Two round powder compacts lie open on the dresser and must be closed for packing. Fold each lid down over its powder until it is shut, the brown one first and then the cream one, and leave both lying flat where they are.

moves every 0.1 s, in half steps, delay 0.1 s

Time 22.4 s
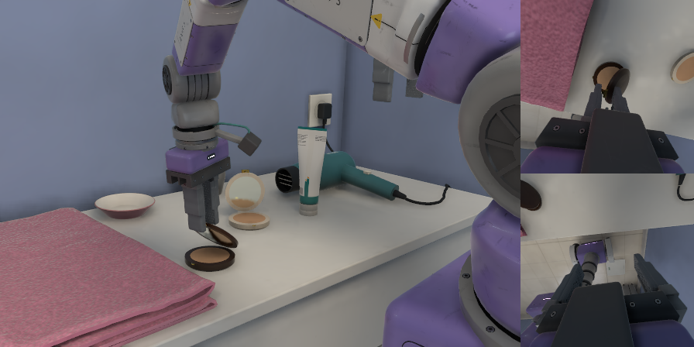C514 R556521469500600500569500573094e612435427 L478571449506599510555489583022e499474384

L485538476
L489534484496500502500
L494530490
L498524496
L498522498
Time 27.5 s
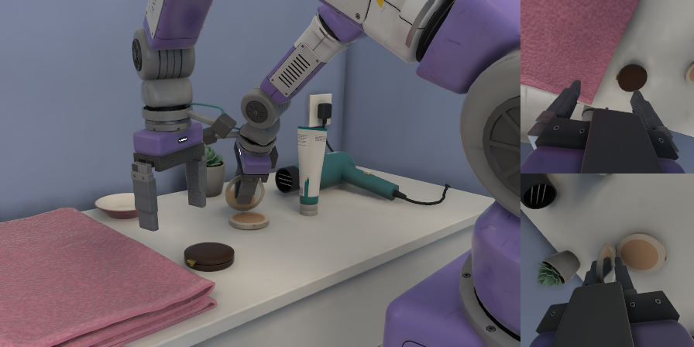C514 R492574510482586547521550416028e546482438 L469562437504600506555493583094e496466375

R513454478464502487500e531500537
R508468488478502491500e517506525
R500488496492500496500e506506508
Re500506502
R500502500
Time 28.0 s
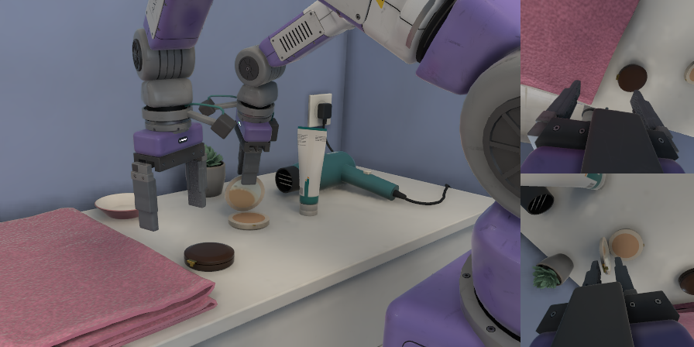C514 R494565506490596527523529407028e551481444 L469562437504600506555493583094e496467375

hold
hold
R505508478494498498500
R509518458488496496500
R510526452486496496500
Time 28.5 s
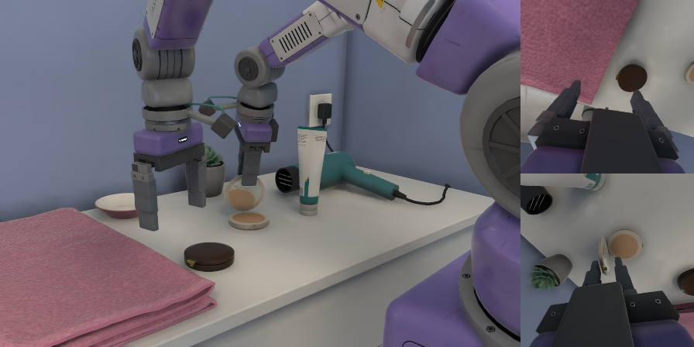C514 R494566504491596525524527407028e551480444 L469562437504600506555493583094e496467375

R512532452484500493500
R511538458484500493500
R511540464484500493500
R511538474486500494500
R507532482490500496500
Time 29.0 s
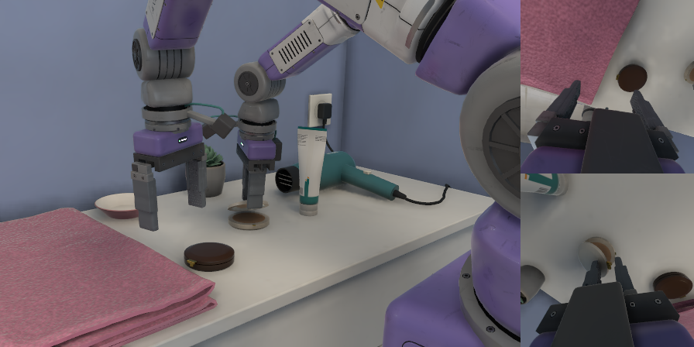C514 R497575492496599511526512404028e551482444 L469562437504600506555493583094e496467375

R504528488
R502524494
R502522498
R502526498
R502532498
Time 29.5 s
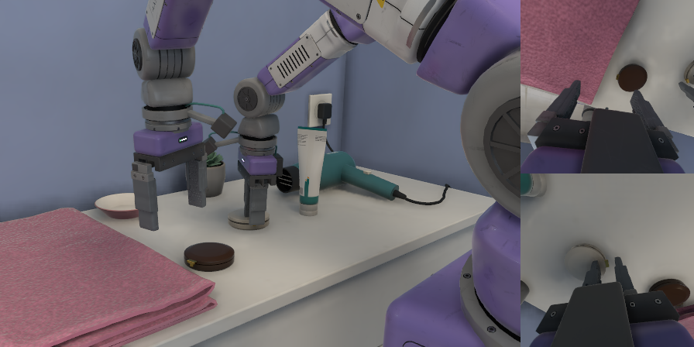C514 R498581489498600508526508404028e550485445 L469562437504600506555493583094e496467375

R502536498
R502536498496500498500
hold
R502536498
hold
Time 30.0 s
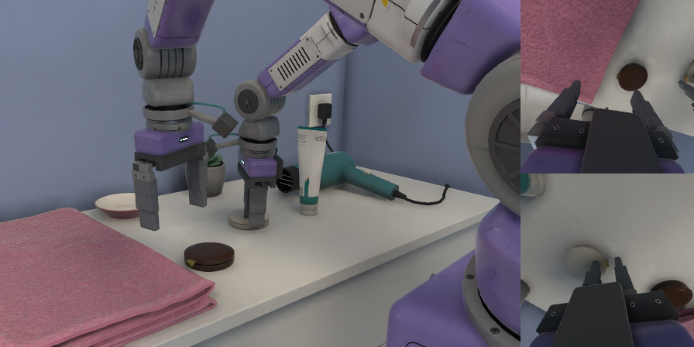C514 R498582489497600509526510404028e550486444 L469562436503600506555493583094e496467375

R504534498
R504520498
R504502498494500498540
R504472496494500498540
R504438496496500500540
R502418492500500500540
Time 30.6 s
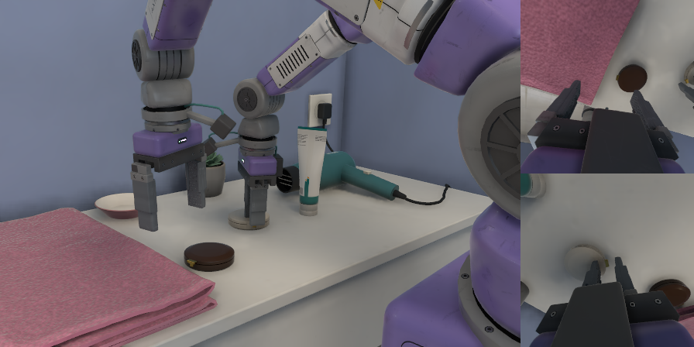C514 R498580489498600507526507404035e550484444 L469562437504600506555493583094e496467375

R502424490500500500540
R502446490498500500530
R502464492
R502482494
R500494498
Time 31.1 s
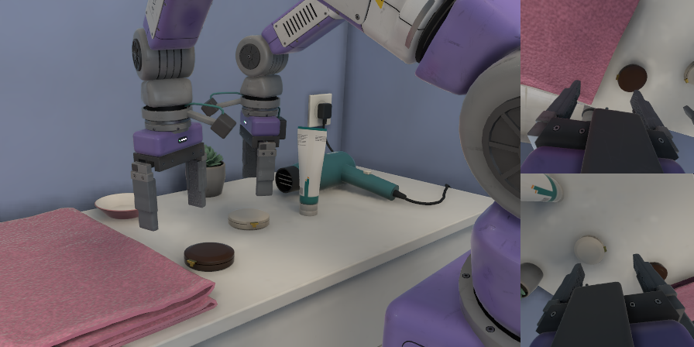C514 R499563487498600506526507404094e554472441 L469562437504600506555493583094e496467375

hold
hold
hold
hold
hold
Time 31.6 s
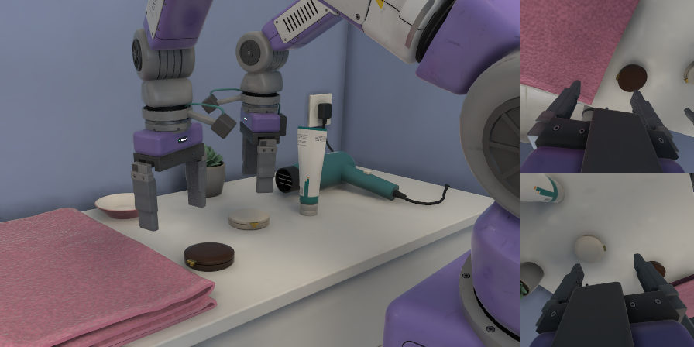C514 R499562487498600506526507404094e554472441 L469562437504600506555493583094e496467375

hold
hold
hold
hold
hold
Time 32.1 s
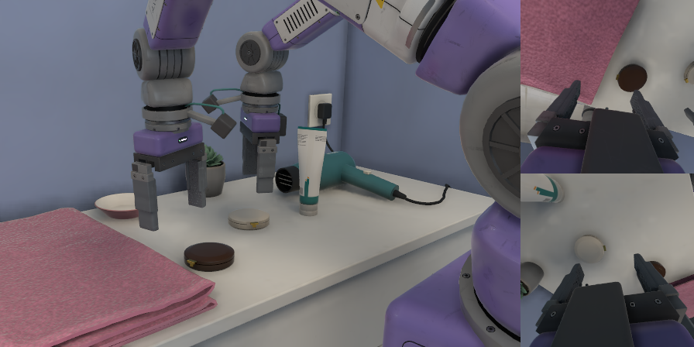C514 R499562487498600506526507404094e554472441 L469562437504600506555493583094e496467375

hold
hold
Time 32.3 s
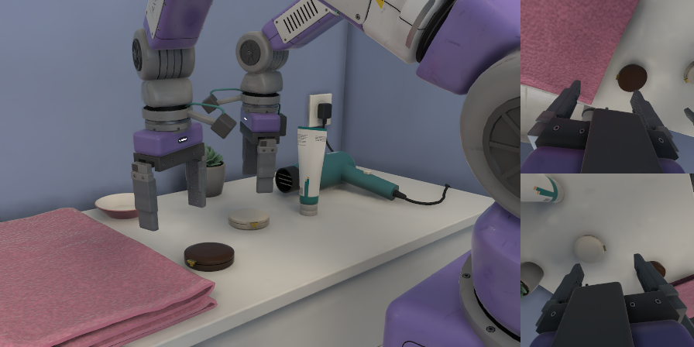C514 R499562487498600506526507404094e554472441 L469562437504600506555493583094e496467375

hold
hold
hold
hold
hold
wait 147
done
